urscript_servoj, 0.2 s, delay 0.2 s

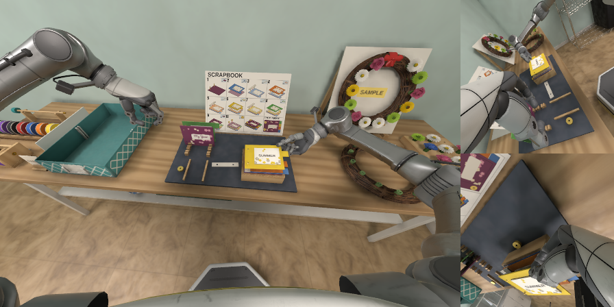R joints 38 62 -44 78 -57 77 -90, 582 -234 100, -14 99 -5, -1 -5 -100, 0, tips 18 45 134, 18 57 135, 7 49 68, -11 47 60. L joints 60 72 -36 113 116 -78 -33, 560 240 248, 0 0 -100, -3 100 0, 15, tips 16 -29 122, 17 -73 124, 7 -47 80, -11 -44 71. Torso joints 670. Base. Head -3 48. Camera 134 -4 566, 67 -3 -75, -5 -100 0
servoj([0.6613, 1.0832, -0.7726, 1.3594, -0.9882, 1.3433, -1.5727]) # right
rq_move(255) # right
set_thumb([0.018, 0.045, 0.134]) # right
set_index([0.018, 0.057, 0.135]) # right
set_middle([0.007, 0.049, 0.068]) # right
set_ring([-0.011, 0.047, 0.060]) # right
servoj([1.0408, 1.2525, -0.6229, 1.9804, 2.0255, -1.3550, -0.5730]) # left
rq_move(218) # left
set_thumb([0.016, -0.029, 0.122]) # left
set_index([0.017, -0.073, 0.124]) # left
set_middle([0.007, -0.047, 0.080]) # left
set_ring([-0.011, -0.044, 0.071]) # left
set_torso([0.670])
set_base([0.000, 0.000, 0.0000])
set_head([-0.0517, 0.8375])

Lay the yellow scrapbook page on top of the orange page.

servoj([0.7000, 1.0814, -0.8078, 1.3398, -0.9952, 1.3888, -1.4990]) # right
set_thumb([0.026, 0.065, 0.125]) # right
set_index([0.021, 0.040, 0.127]) # right
rq_move(219) # left
set_index([0.018, -0.073, 0.124]) # left
set_base([0.000, 0.000, -0.0002])
